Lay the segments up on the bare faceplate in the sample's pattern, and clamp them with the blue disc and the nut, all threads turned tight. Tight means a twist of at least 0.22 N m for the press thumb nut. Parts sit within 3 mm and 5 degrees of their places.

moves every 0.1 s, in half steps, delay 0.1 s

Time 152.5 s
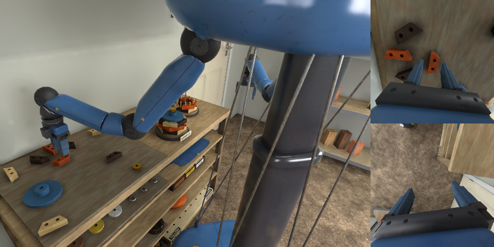C530 R606637569500600500404500528094e615600492 L387646424500600500583500445045e464608415

hold
hold
hold
hold
L500510488
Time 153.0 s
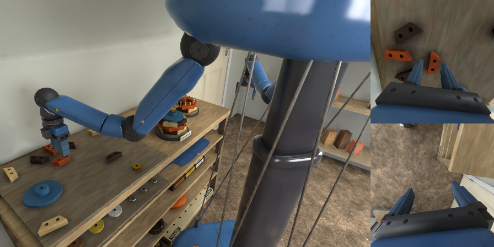C530 R606637569500600500404500528094e615600492 L387646423500600500583500445045e464608415

L498520478
L500528484
L501534494
L501534498
L500530500
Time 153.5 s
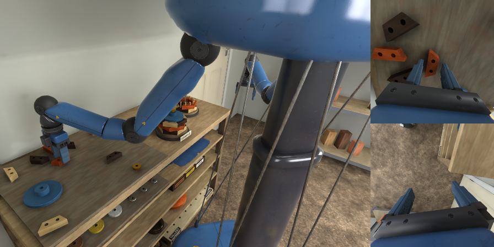C530 R605637569500600500404500528094e615600492 L387653421500600500583500445045e466609414

L500518500500498500500
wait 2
L500498500500500500460
L500498500500500500460
L500498500500500500460
hold
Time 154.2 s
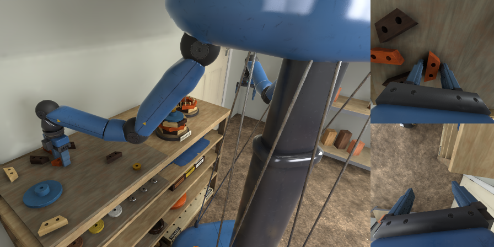C530 R605637569500600500404500528094e615600492 L387656421500600500584500445044e466609414

hold
L500500500500500500470
hold
hold
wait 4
L498474499502500505500
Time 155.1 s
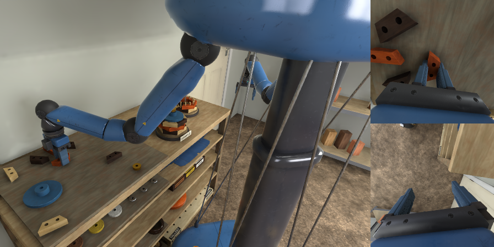C530 R605637569500600500404500528094e615600492 L387656421500600500584500445025e466609414

L500450504502500513500
L516440525503500515500
L538442551503498515500
L554460574503494511500
L568482591505494507500
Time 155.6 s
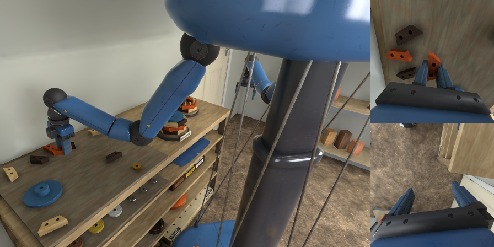C530 R605637569500600500404500528094e615600492 L392642428488599502584512447025e475614417

L570492599506494506500
L568494600509494505500
L564494603510494503500
L560492605509494500500
L560492605508496498500
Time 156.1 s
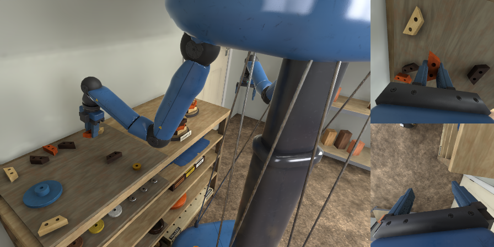C530 R606637569500600500404500528094e614600492 L413639459482598508586519454025e487619423

L565494605508496498500
L568494603508494498500
L571492602508494498500
L574490597509496496500
L579490593508496493500
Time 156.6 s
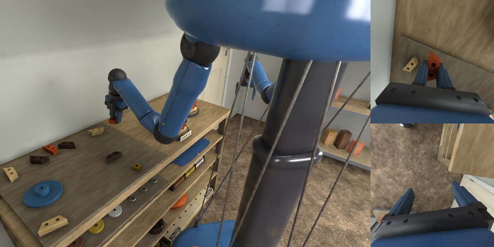C530 R605637569500600500404500528094e615600492 L430638485483598513589521459025e493619431

L583492588508494493500
L586492588509494496500
L586492588507496495500
L584492587502496492500
L581492589500494491500
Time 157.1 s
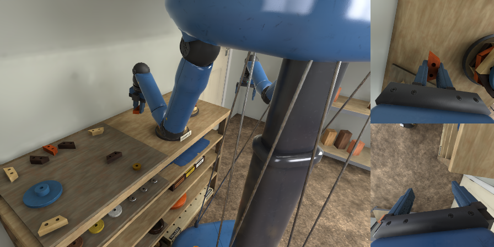C530 R606637569500600500404500528094e615600492 L454635509488597519592519464025e498617440

R500500500 L576492593499494490500
L575490595499494490500
L575490595498494492500
L576492593495496493500
L576494593493496492500
